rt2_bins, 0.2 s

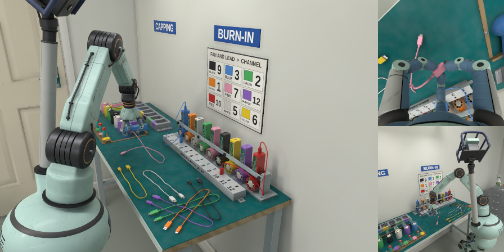R 291 428 94, 1 10 -99, 88 47 6, 16, tips 0 -17 132, 14 8 131, -13 7 132. Base. Camera -131 -939 683, 45 81 -37, 87 -49 -1

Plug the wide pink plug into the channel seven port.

0 138 94 150 116 125 126 253 128 128 127 128 127 127 129 128 127 128 128 128
